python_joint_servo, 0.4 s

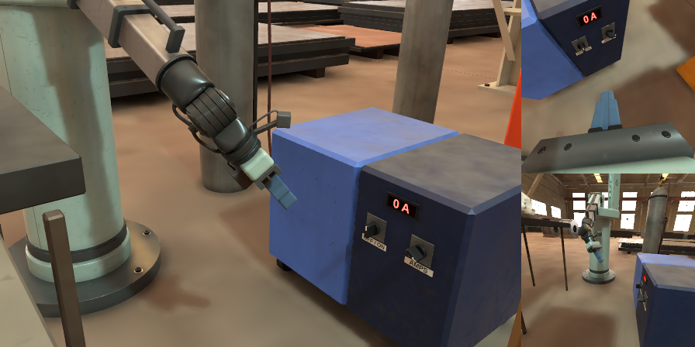R joints -54 61 119 119 45 -47 90, 381 651 472, -22 58 -78, 90 43 7, 0. Camera 1179 704 864, -91 -12 -39, -13 99 2
arm.servo_j([-0.946, 1.066, 0.119, 0.119, 0.782, -0.822, 1.576])
arm.gripper.move(0.000)

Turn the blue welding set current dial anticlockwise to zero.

arm.servo_j([-1.021, 1.077, 0.160, 0.160, 0.819, -0.862, 1.473])
